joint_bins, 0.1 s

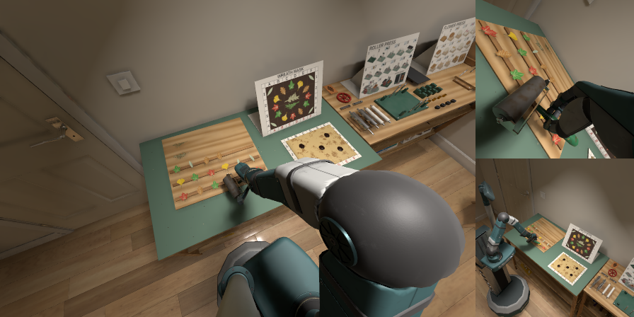R joints -77 27 130 -15 -16, 159 466 102, 17 0 -98, -1 100 0, 10, tips 15 33 124, 23 58 125, 7 59 125. Torso joints 653. Base. Head 58 60. Camera -25 230 788, 27 42 -87, 85 -53 0

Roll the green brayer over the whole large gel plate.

128 128 128 128 128 0 128 128 128 128 128 128 128 128 128 128 127 128 121 128 128
